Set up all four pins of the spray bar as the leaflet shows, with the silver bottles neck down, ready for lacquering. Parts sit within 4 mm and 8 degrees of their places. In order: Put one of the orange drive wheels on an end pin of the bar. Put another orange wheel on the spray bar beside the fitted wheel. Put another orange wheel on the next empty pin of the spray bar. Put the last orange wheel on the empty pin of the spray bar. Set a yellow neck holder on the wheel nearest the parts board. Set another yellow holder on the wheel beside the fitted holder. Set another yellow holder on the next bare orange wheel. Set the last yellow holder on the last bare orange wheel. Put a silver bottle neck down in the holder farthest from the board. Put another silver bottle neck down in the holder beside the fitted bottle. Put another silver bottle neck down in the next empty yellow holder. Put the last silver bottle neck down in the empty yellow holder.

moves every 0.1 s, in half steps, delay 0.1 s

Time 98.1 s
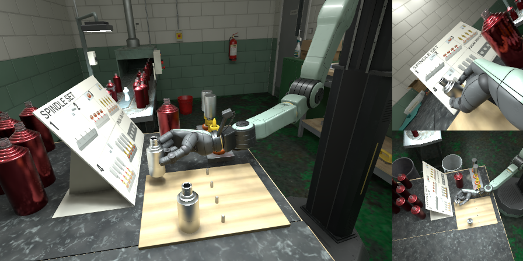C524 R471572378433515427426497567021t519528648i520584650m508553584r487548574e600556451

R515412520530492530500
R520434527538490536500m500500496r500501497
R521452531540490537500
R521470529542490534500m500501497r500501497
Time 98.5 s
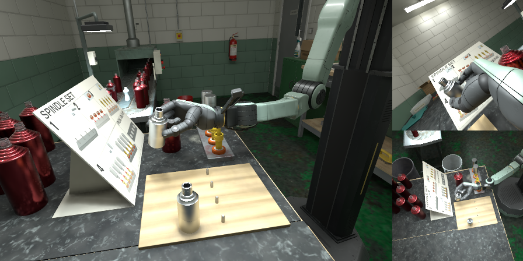C524 R475554382435518426425469559021t519528648i520584650m508553579r487549571e605559457

R520480527543490532500
R521484522541492526500
R519488519537492521500r500501499
R517486517533494520500
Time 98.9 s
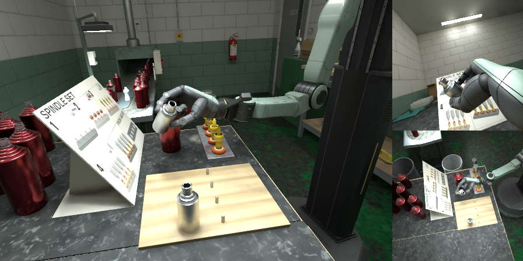C524 R479550388435526429433436538021t519528648i520584650m508554576r487550568e610561463

R513490514524496515500
R510490509518496510500
R507494508515498507500
R506494506513498506500
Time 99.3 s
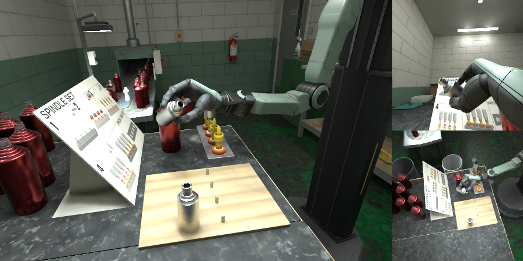C524 R482548392434533433440422520021t519528648i520584650m508554576r487551567e612562466

R508494506513498506500
R509494507515498505500
R509494507517498507500
R512492511527500510500
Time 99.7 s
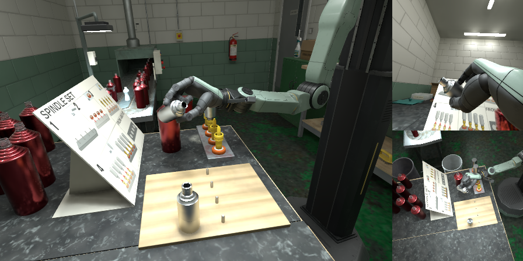C524 R484547393433537435444418511021t519528648i520584650m508554576r487551567e614563467

R516490516536500513500
R521490518543500513500
R524488519547502513500
R524490521550504514500
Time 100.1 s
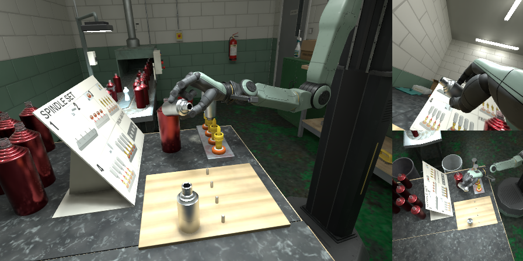C524 R487546397430546446452413489021t519528648i520584650m508554576r487551567e617563469

R524492521553506511500
R524492521554508509500
R526494520554510509500
R526498520551512507500
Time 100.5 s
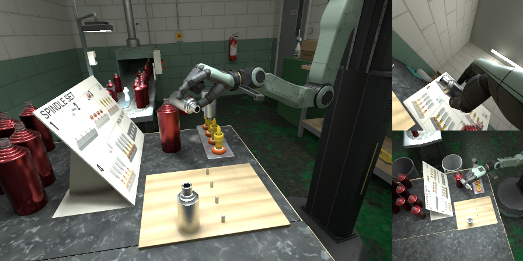C524 R492545403423556470458420457021t519528648i520584650m508554576r487551567e620564471

R527498522551516506500
R526498520550518504500
R524500521548522504500
R524504521548524504500
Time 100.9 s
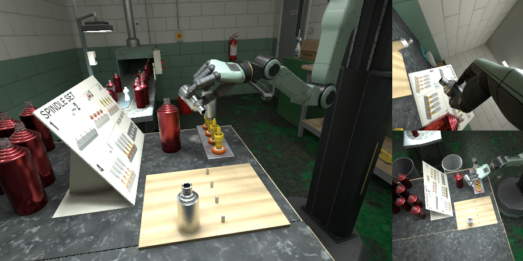C524 R498544409419558502455440434021t519528648i520584650m508554576r487551567e623564471

R524506521547526502500
R522506522545530501500
R522508520543532502500
R522512520546534503500
